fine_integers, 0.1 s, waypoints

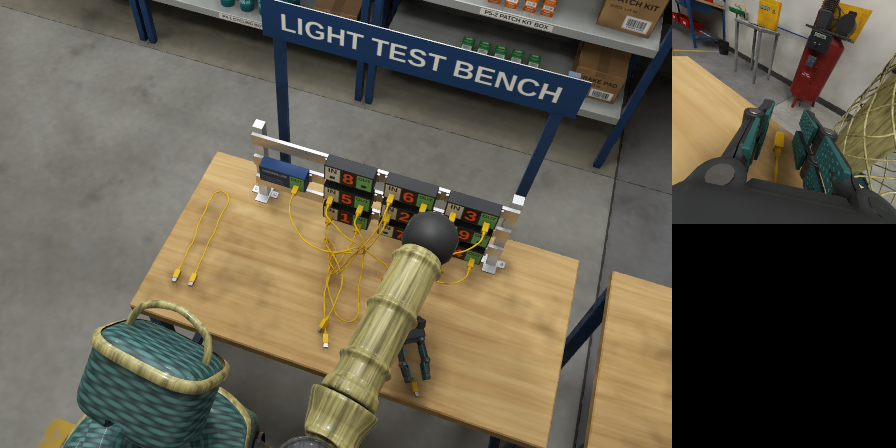R 468 -456 874, -91 -29 -30, -31 95 0, 36. Base. Camera -191 -264 2591, 54 4 -84, 11 -99 3
46756,-45614,87397,2980,-18531,2128,3591,0,0,0

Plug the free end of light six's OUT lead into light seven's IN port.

46624,-45582,87042,2935,-18563,2071,3592,-2,1,-2
